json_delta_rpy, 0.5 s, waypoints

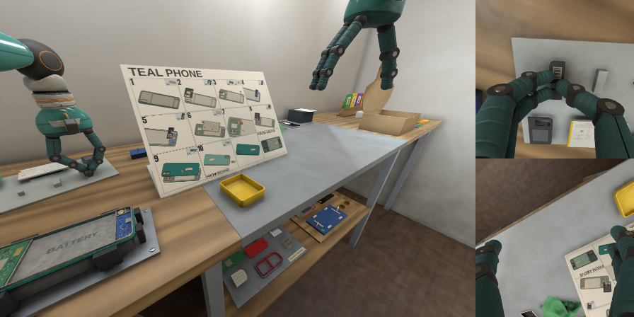R 509 -282 231, 0 0 -100, 0 100 0, 126, tips 0 -75 146, 12 74 147, -12 74 147. L 616 334 34, 1 0 -100, -66 75 0, 2, tips 0 10 144, 12 -9 146, -12 -9 146. Base. Camera 198 -12 228, 90 -12 -43, -13 -99 0

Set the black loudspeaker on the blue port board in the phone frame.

{"right": {"position": {"x": 0.2, "y": 0.2, "z": 0.2}}, "left": {"position": {"x": -2.9, "y": -1.4, "z": 33.8}, "grip": 0.00, "thumb": {"thumb_x": 0.0, "thumb_y": -2.6, "thumb_z": -1.3}, "index": {"index_x": 0.0, "index_y": 1.5, "index_z": -0.5}, "middle": {"middle_x": 0.0, "middle_y": 1.6, "middle_z": -0.6}}, "base": {"forward": -0.1, "left": 0.0, "turn_left": 0.0}}
